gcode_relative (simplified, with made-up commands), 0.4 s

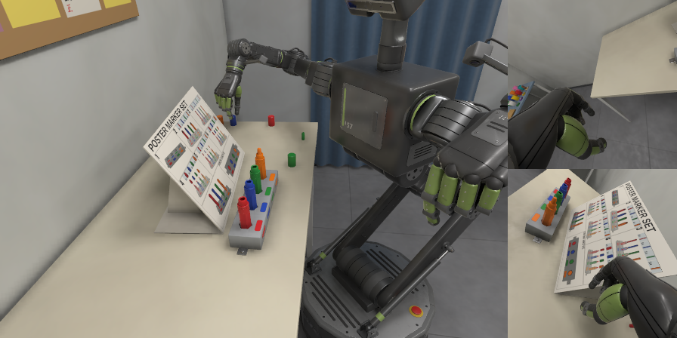R 312 -396 150, 1 -1 -100, 81 59 0, 13, tips 15 27 125, 15 67 126, 7 44 74, -10 40 66, -22 39 59. L 338 430 302, 0 0 -100, -100 9 0, 27, tips 15 -17 125, 15 -75 125, 6 -44 74, -10 -41 66, -21 -39 59. Base. Camera 700 627 599, -34 -78 -53, -89 44 -8

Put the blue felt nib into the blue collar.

T1 G91 G1 X17.1 Y-87.3 Z-17.7 A-0.5 B0.0 C-12.3 S13.2
